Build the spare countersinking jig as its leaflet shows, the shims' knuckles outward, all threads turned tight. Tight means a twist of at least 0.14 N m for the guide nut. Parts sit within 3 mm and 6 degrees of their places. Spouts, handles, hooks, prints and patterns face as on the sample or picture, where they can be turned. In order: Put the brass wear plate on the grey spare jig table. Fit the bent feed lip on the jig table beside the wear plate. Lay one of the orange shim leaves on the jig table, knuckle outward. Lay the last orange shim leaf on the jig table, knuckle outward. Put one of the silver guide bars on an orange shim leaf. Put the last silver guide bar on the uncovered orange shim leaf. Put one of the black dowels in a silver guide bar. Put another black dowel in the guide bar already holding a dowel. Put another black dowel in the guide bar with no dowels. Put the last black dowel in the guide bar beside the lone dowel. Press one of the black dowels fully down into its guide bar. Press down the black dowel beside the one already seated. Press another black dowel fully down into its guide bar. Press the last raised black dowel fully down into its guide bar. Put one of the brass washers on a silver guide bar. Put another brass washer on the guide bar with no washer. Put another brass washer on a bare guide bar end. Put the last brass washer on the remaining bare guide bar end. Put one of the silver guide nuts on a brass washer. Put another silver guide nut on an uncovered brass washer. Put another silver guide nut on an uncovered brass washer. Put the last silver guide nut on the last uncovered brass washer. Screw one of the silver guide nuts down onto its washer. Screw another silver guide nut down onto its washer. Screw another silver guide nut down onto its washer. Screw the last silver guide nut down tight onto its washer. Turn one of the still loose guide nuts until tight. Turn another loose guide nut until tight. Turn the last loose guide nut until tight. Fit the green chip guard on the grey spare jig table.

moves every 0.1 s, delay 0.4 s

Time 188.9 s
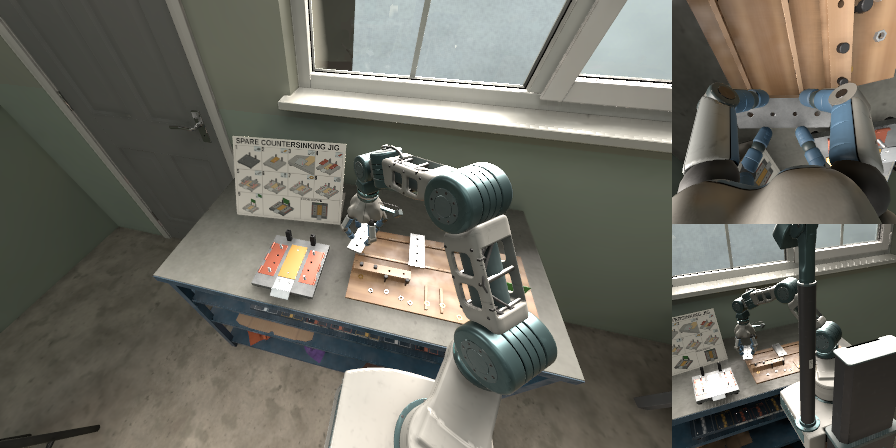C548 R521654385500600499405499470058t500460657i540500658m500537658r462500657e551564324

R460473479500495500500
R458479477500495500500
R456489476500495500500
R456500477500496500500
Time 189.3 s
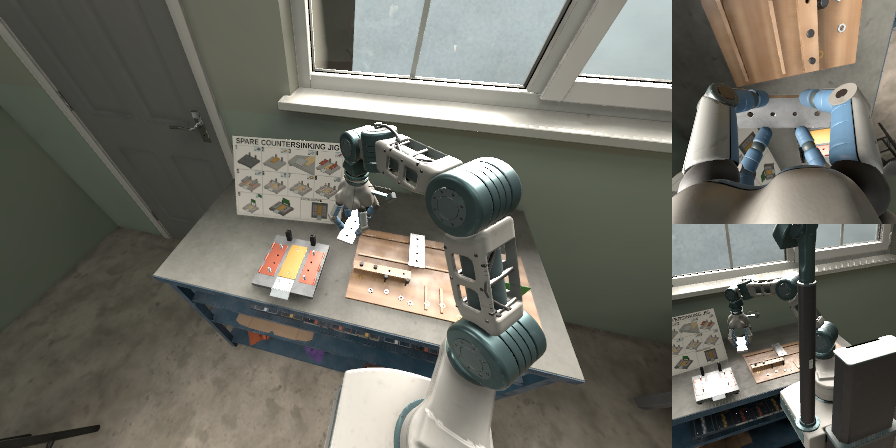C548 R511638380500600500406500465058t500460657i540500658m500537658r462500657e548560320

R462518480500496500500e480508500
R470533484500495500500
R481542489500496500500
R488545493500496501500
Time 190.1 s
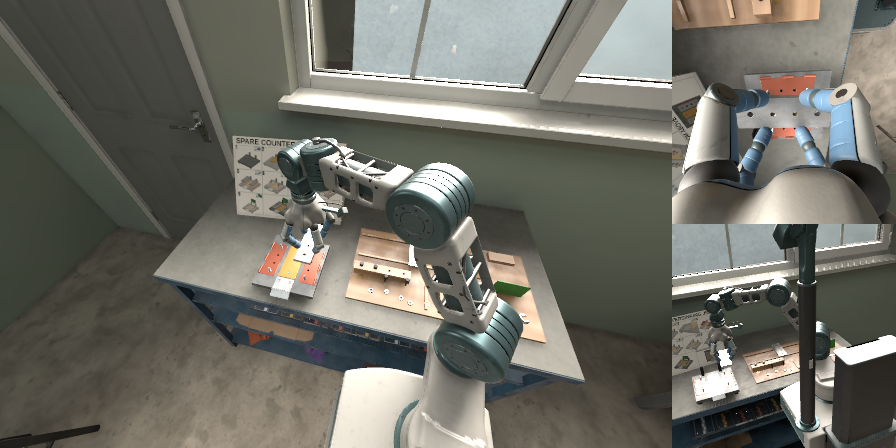C548 R479644363500600500412500452058t500460657i540500658m500537658r462500657e531563317

R501508500
hold
hold
hold
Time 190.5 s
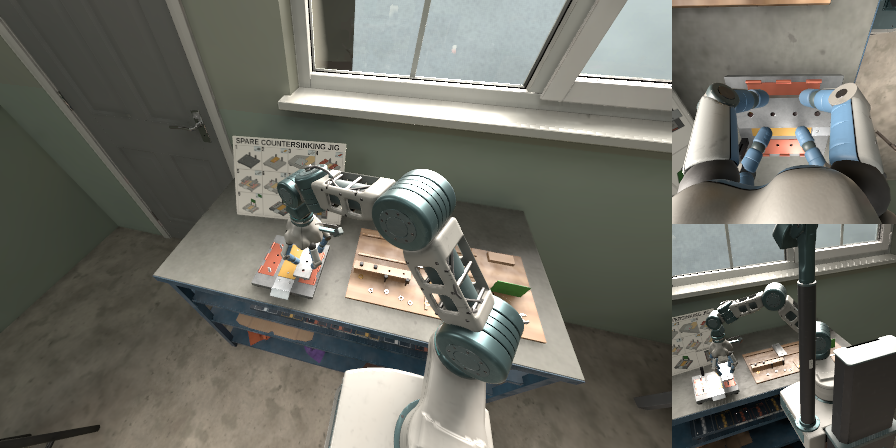C548 R478658363500600500414500449058t500460657i540500658m500537658r462500657e529566319

hold
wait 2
R501499500
R500501500499501500500
R500503500
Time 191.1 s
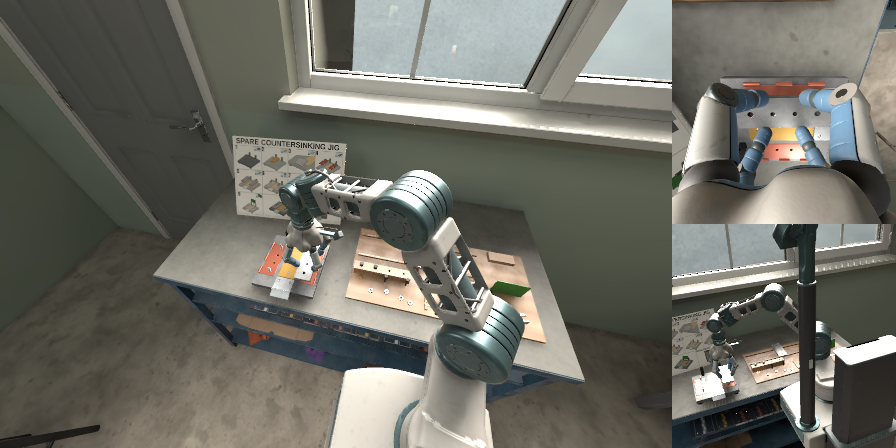C548 R478661363500600500414500449058t500460657i540500658m500537658r462500657e529567320

R499504500
R500503499
R500503499
R500505500
R500504500
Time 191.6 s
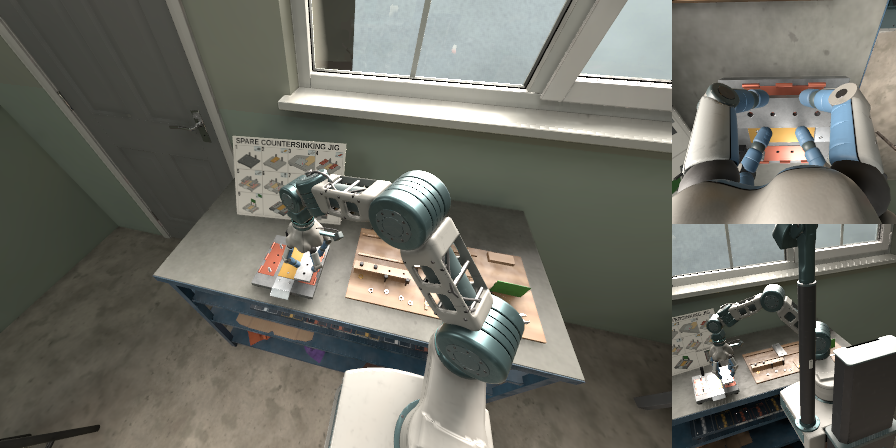C548 R478663363500600499414499449058t500460657i540500658m500537658r462500657e528568320

R501504500
R501504500
R500504500
R500504500
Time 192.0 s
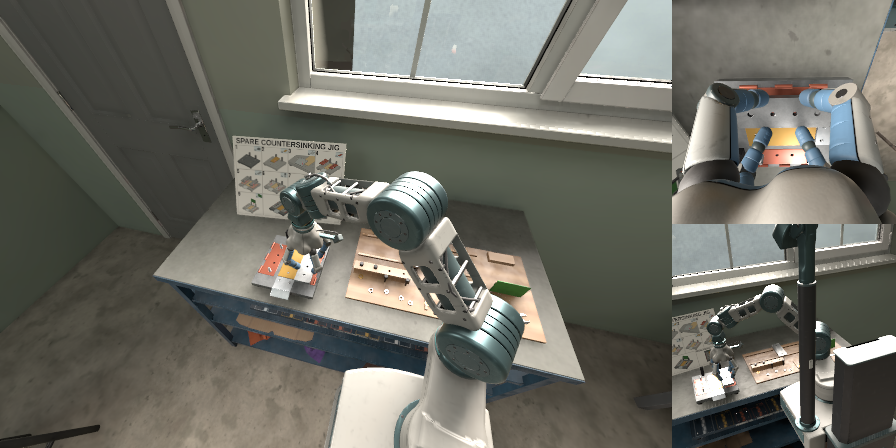C548 R478665363500600499414499449058t500460657i540500658m500537658r462500657e528568321

R500502500
hold
hold
R501501500t500527489i460500481m500464481r537500482
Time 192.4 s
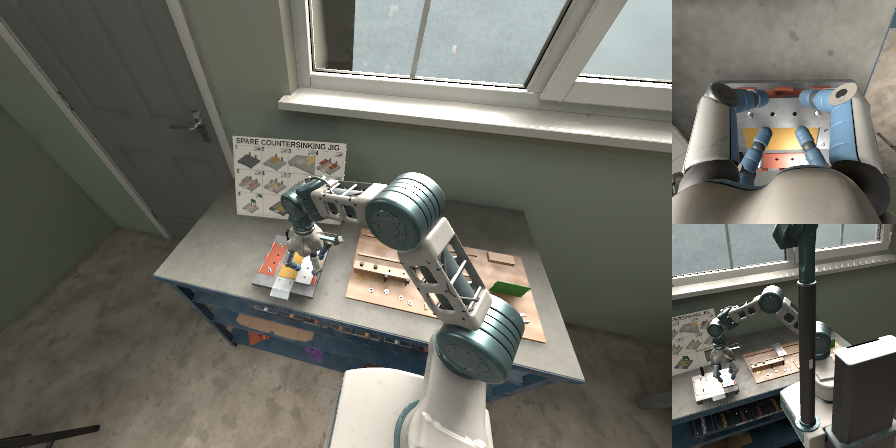C548 R478667363500600499414499449058t500460657i540500658m500537658r462500657e527569321

Rt500517494i472500489m500476489r524500490
Rt500502499i494500498m500497498r504500499
Rt500493501i506500500m500509500r492500501
Rt500491501i508500500m500511500r490500501
R500501500t500490500i509500500m500513500r488500500
Rt500496500i505500500m500506500r490500500
Rr497500500
Rt500501500i499500500m500499500r501500500
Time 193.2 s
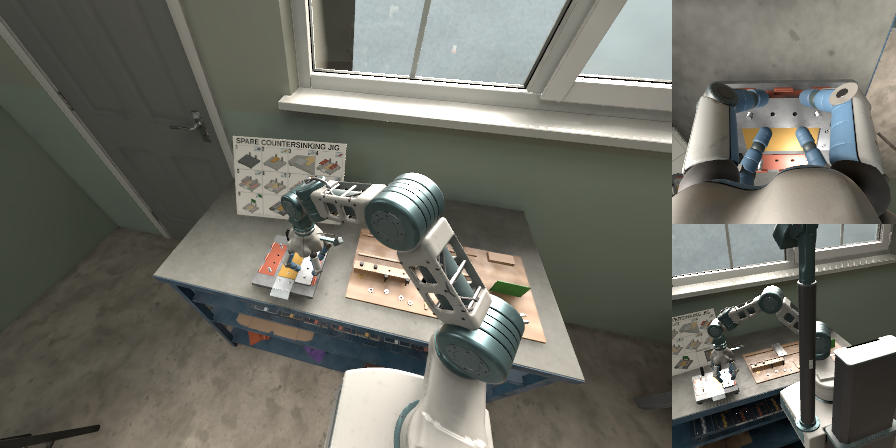C548 R478668363500600499414499449063t500458657i541500657m500540657r460500657e527569322

Rt500501500i499500500r503500500
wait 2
R502491500t500498500i503500500m500502500r498500500
R506482501t500496500i504500500m500503500r496500500
R519478503
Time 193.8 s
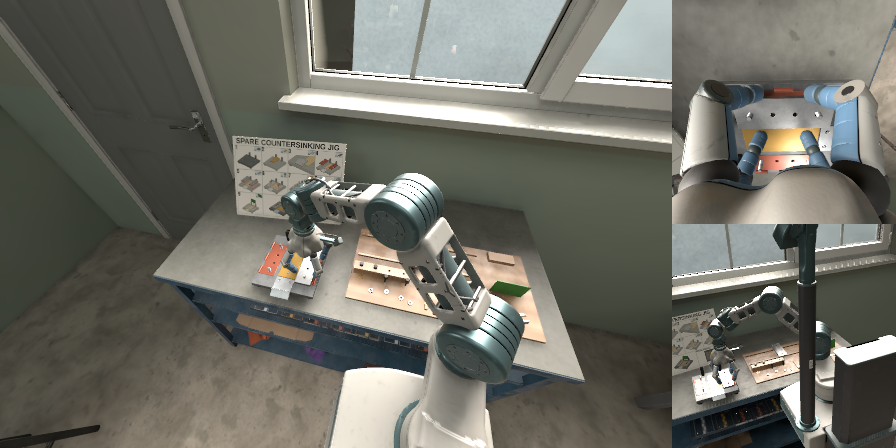C548 R478668363500600499414499449077t500452657i548500657m500548657r451500657e527569322

R533481506t500498500r498500500
R545485509
R552490510
R555494510
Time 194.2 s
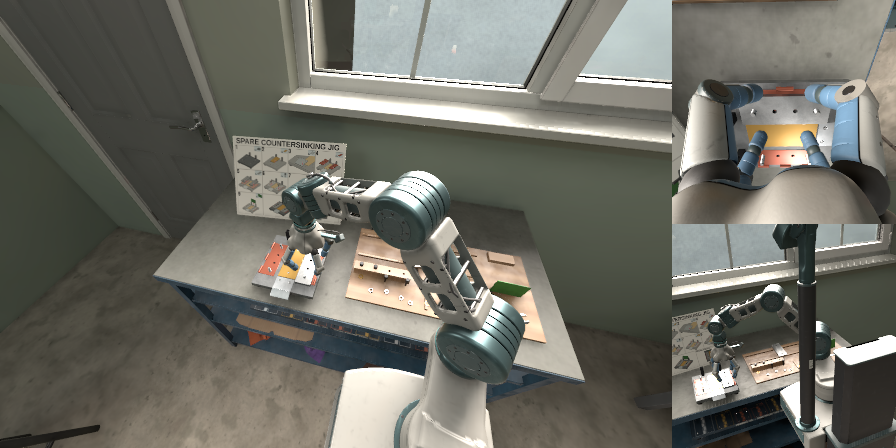C548 R482662363500600499414500449082t500449657i550500657m500550657r449500657e531566320

R556496510500499499500
R556497511
R556497511e532498493
R556497510500500500500
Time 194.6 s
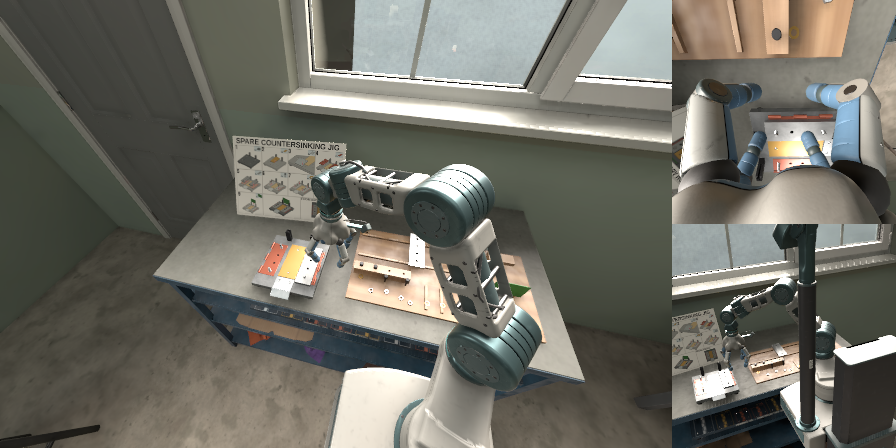C548 R499657367500600499414499449083t500449657i551500657m500551657r449500657e541563318

R556497510
R555497511
R555497511501500500500
R556497510
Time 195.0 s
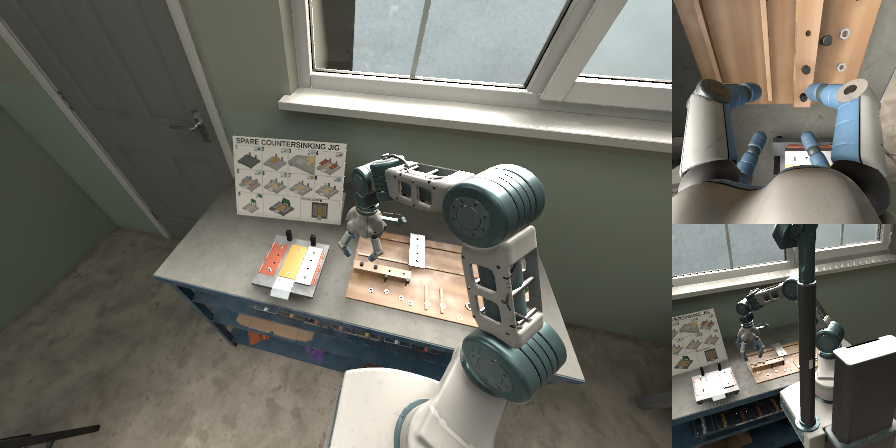C548 R526656372500600499414500448083t500449657i551500657m500551657r449500657e557560315

R555497510
R549500509
R542503508
R530506506
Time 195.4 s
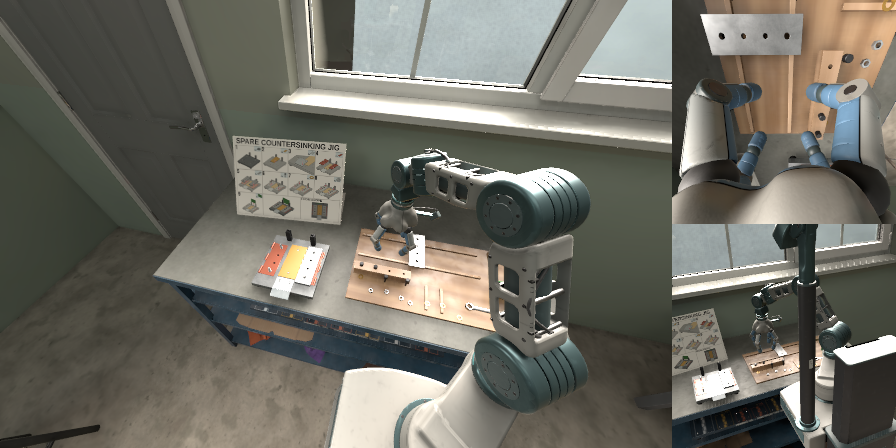C548 R550655376499600500414500448083t500449657i551500657m500551657r449500657e569559313

R518509504
R508506502
R502502500
hold
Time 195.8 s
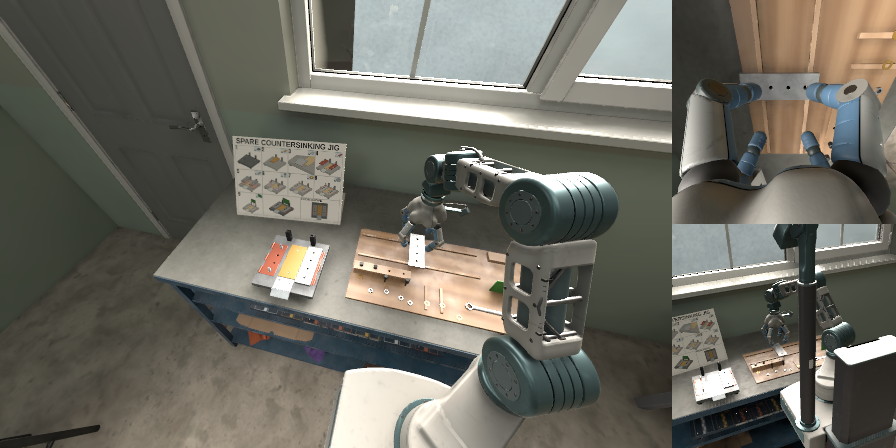C548 R567655380499600500414499448083t500449657i551500657m500551657r449500657e575560314

R499500500500499500500
hold
hold
hold
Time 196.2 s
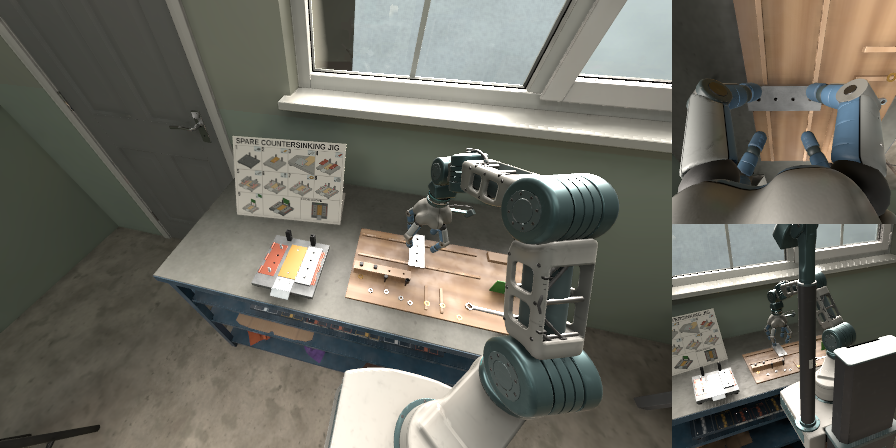C548 R570657380499600500414500448083t500449657i551500657m500551657r449500657e577561315

R500507500
R500515500
R500521500
R500521500
R500520500500500499500
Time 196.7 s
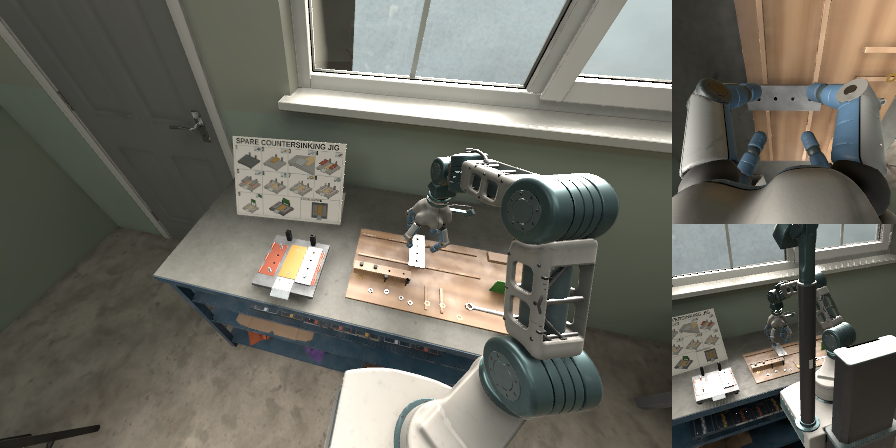C548 R570658380499600500415500448083t500449657i551500657m500551657r449500657e577562316

R500517500
R499513500
R500508500
R500504500
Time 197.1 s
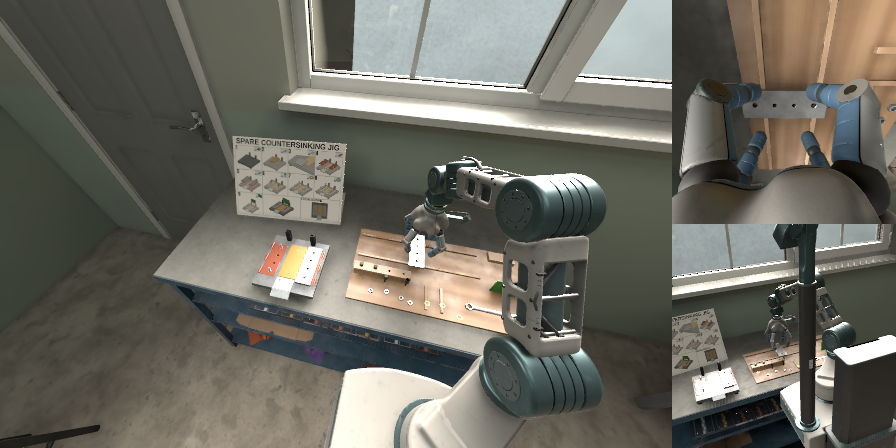C548 R570665380499600500415500448083t500449657i551500657m500551657r449500657e577564318

hold
R500500500
hold
Rt500506500i494500500m500494500r506500500
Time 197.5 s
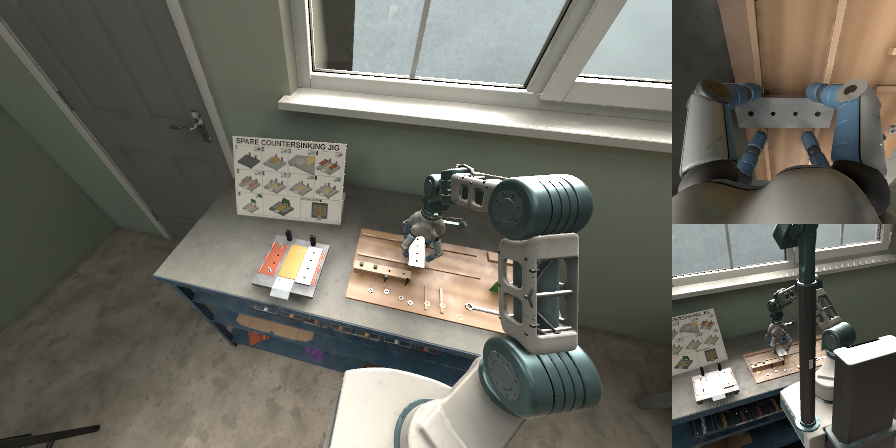C548 R570671380500600500415500448083t500449657i551500657m500551657r449500657e576566321

Rt500512500i488500500m500488500r512500500
Rt500512500i488500500r512500500
Rt500512500i488500500m500488500r512500500
Rt500505499i493500499m500494499r507500499
Rt500507498i489500497m500489497r511500497
Rt500507498i489500497m500489497r511500497
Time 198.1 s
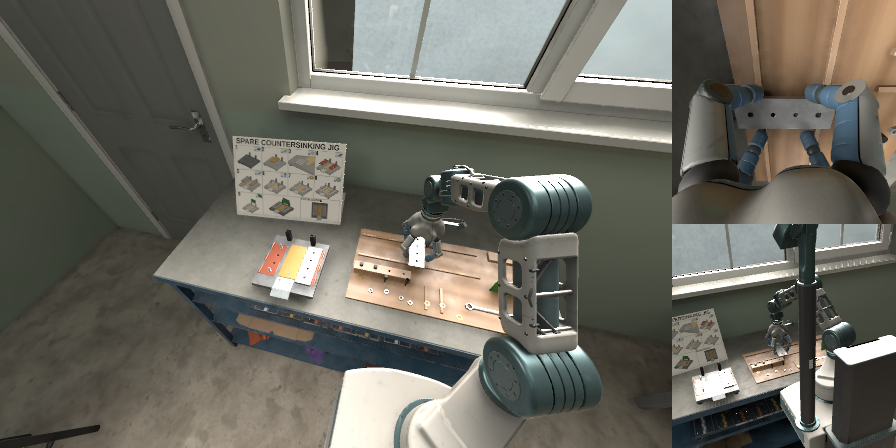C548 R570671380500600500415500448069t500456658i545500657m500544657r455500657e576566321

Rt500508497i488500496m500488496r513500496
Rt500509497i487500496m500486496r514500496
Rt500510497i485500495m500485495r515500495
Rt500511497i484500495m500484495r516500495
R500500500i483500494m500483494r518500494
R498494499t500512496i481500494m500481494r519500494
R494485499t500513496i480500493m500480493r520500493
R482478499t500514496i479500493m500479493r521500493
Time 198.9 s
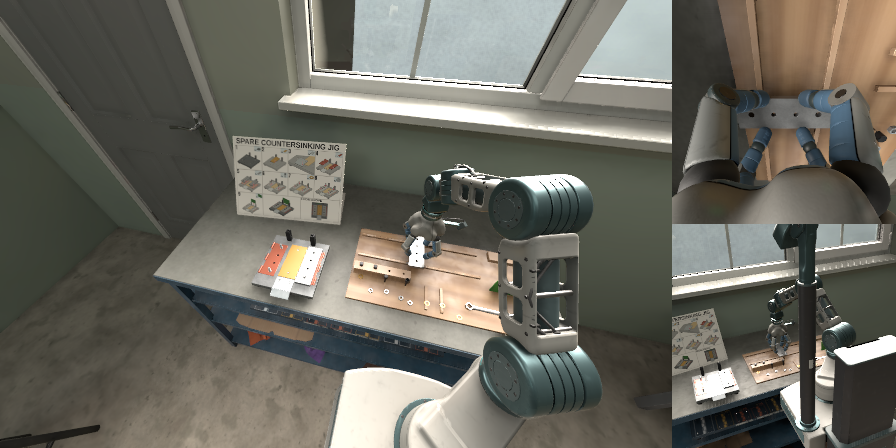C548 R570671380500600500415500448059t500461657i539500657m500539657r461500657e576566320

R468475497t500515495i478500492m500478492r523500492
R456476496i477500491m500476491r524500491e483494492
R450477496t500517495i475500491m500475491r525500491
R448478496t500517494i474500490m500474490r526500490
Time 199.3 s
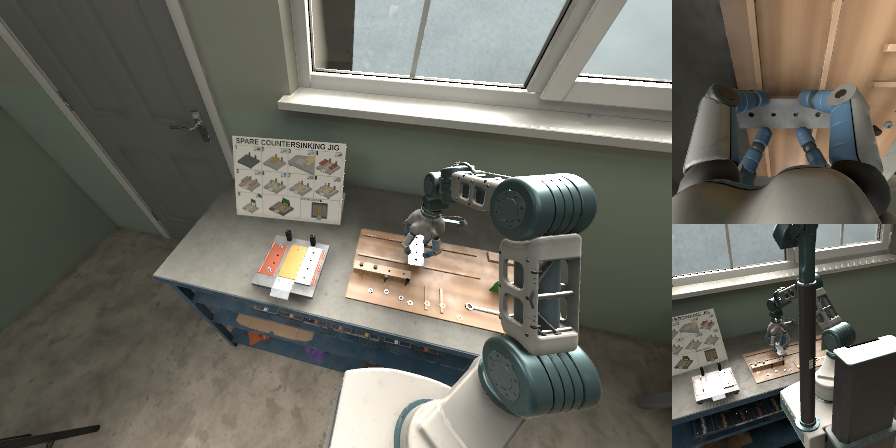C548 R566666380500600500415500448059t500461657i539500657m500539657r461500657e574564318

R446479496t500518493i473500489m500473489r528500489
R446479495t500519493i472500488m500472488r529500488
R447479495t500520493i471500488m500470488r530500488
R448479495t500521492i469500487m500469487r531500487
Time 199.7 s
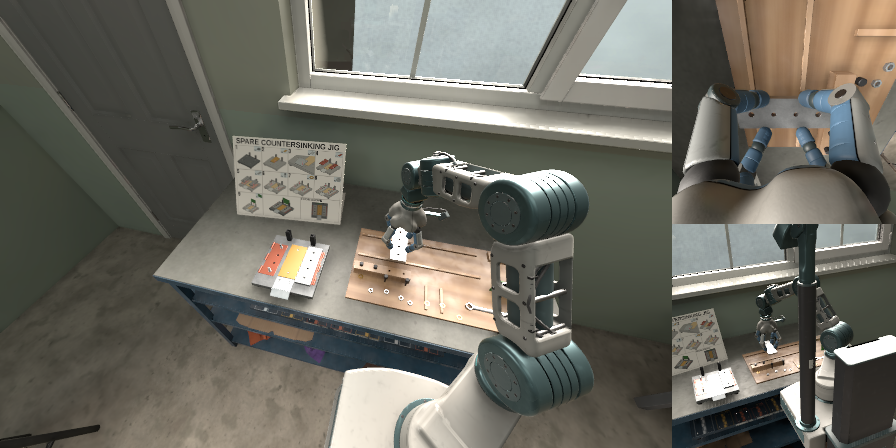C548 R549658378500600500415501448059t500461657i539500657m500539657r461500657e569562316

R447479496i468500486m500468486r532500486
R447479496t500522492i467500486m500467486r533500486
R447479496t500523491i466500485m500466485r534500485
R447481495t500524491i465500484m500465484r535500484
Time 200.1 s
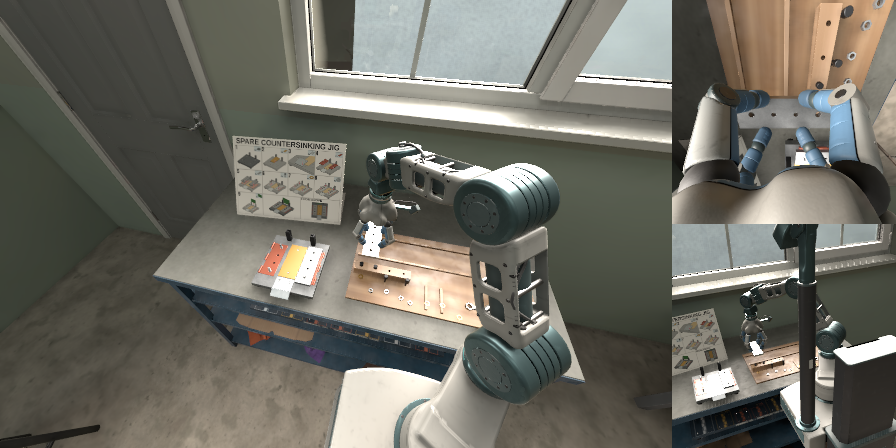C548 R527650376501600500415501448058t500461657i539500657m500539657r461500657e558560316

R447482495t500524490i464500483m500464483r536500483
R446485495500501501500t500525489i463500482m500463482r538500482
R445487496t500526489i462500481m500462481r539500481
R445491495
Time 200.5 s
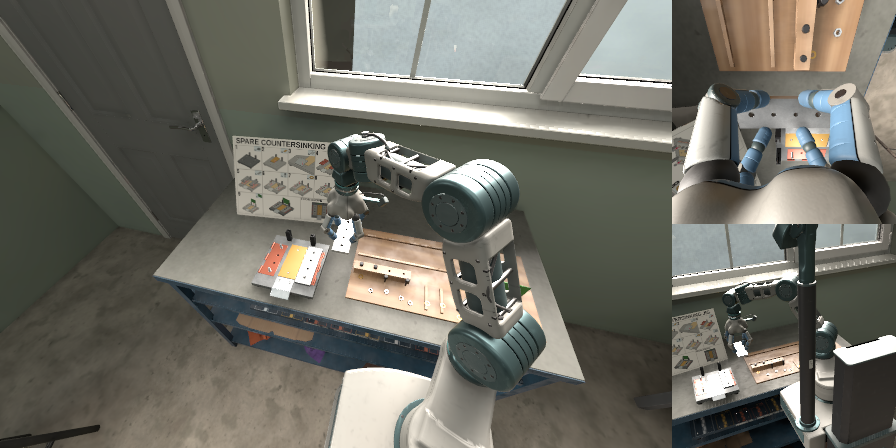C548 R504641375501600500415500448058t500461657i539500657m500539657r461500657e547560317

R444496495e461516509
R445505495
R449514495
R456527496
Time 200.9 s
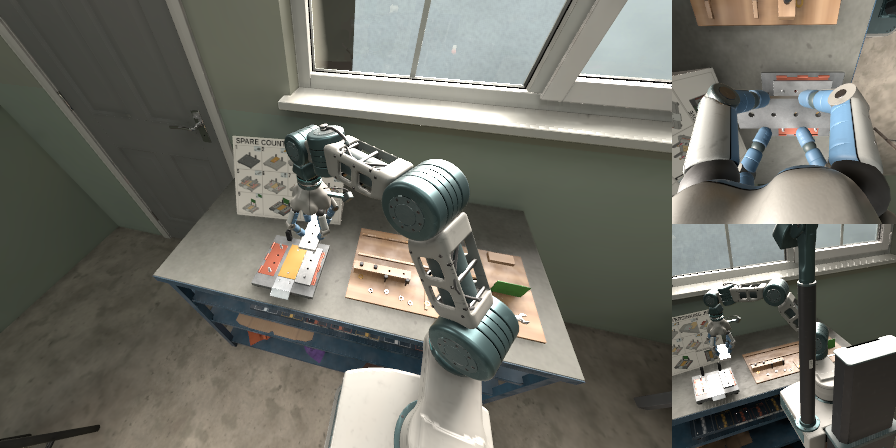C548 R481635373500600500414500449058t500461657i539500657m500539657r461500657e533562321

R465537497
R479541498
R490538499
R498529499
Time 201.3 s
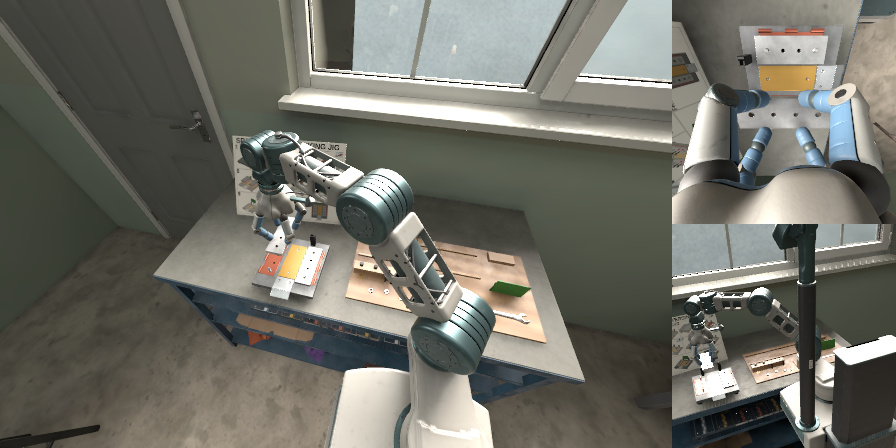C548 R458639370500600500414500449058t500461657i539500657m500539657r461500657e516569324

R500520500
R501509500
R501502500
hold
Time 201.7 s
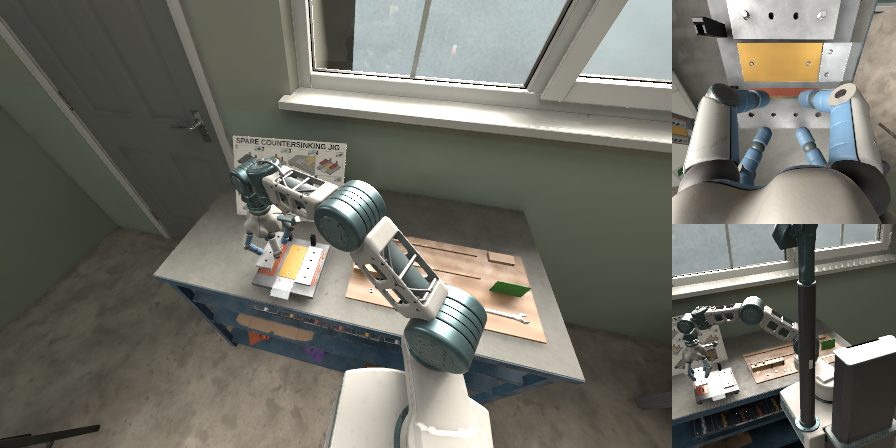C548 R450657370500600500414500449058t500461657i539500657m500539657r461500657e506577327

hold
hold
hold
hold
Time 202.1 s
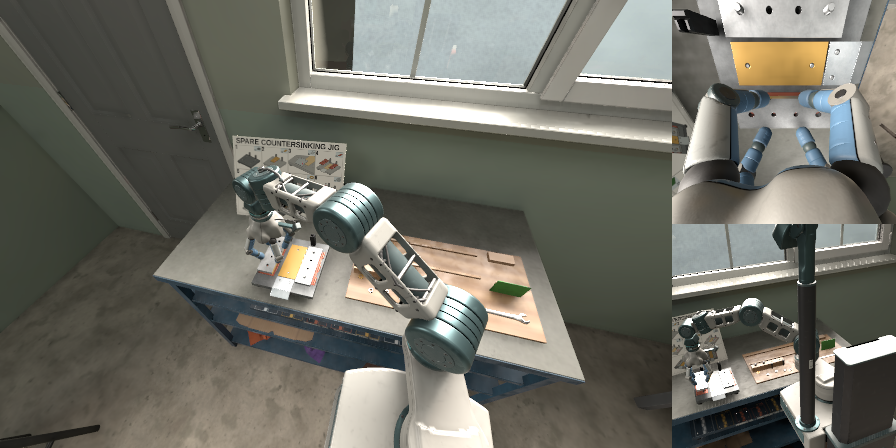C548 R449661370500600500414500448058t500461657i539500657m500539657r461500657e505579327

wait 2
R501500500
R501502501
R501503500
R500503500
R500504499500500499500
R500504500
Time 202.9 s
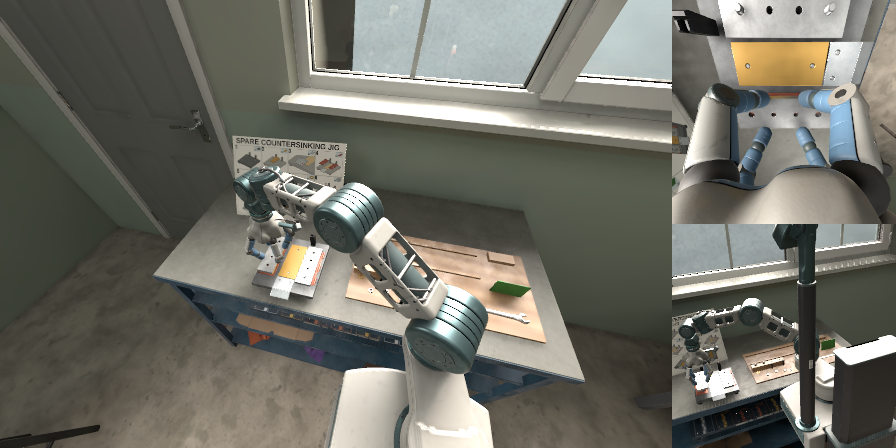C548 R450661370500600500414500448058t500461657i539500657m500539657r461500657e506579327

R501504500
R501504500
R501504500
R500504500
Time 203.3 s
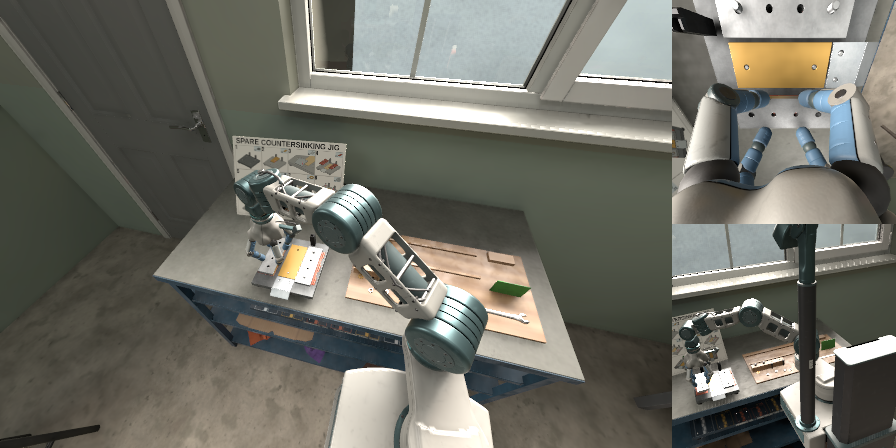C548 R450664370501600500414500448058t500461657i539500657m500539657r461500657e505580327

R500504500
R500503500
R501501500
hold
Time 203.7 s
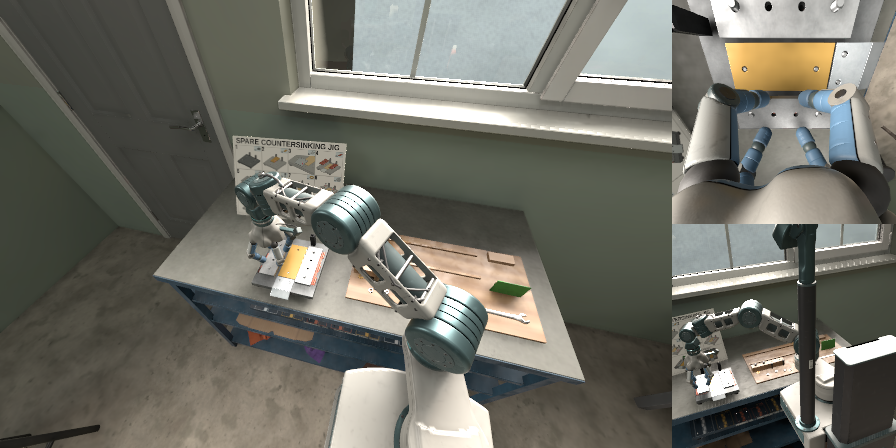C548 R450666370501600500414500448058t500461657i539500657m500539657r461500657e505581328

hold
R500501500i462500482m500462482r538500482
Rt500516494i475500490m500475490r526500490
Rt500500499i496500498m500496498r505500498
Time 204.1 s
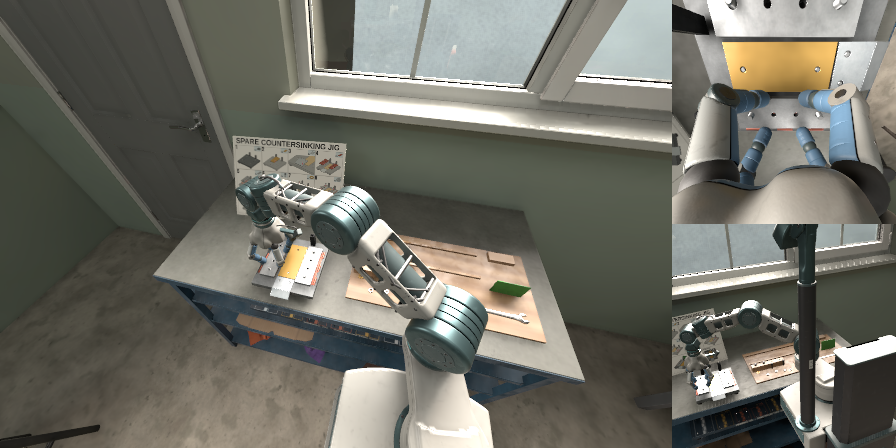C548 R450667370500600500414500448058t500461657i539500657m500539657r461500657e504581328

Rt500492500i508500500m500508500r493500500
Rt500490500i509500500m500509500r491500500
Ri511500501m500511501r489500501
Rt500496500i506500500m500506500r492500500
Ri501500500m500502500r498500500
Rt500501501m500499500r501500500
hold
